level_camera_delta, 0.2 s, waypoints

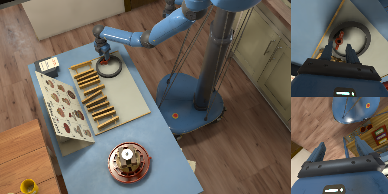R 131 1466 1423, 0 100 0, -7 0 -100, 94. L -288 1491 1188, 0 100 0, 76 0 -65, 43. Base. Camera 2355, -2 86 51, 100 2 0

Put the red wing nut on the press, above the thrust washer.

R500500500 L500506500 B500500500
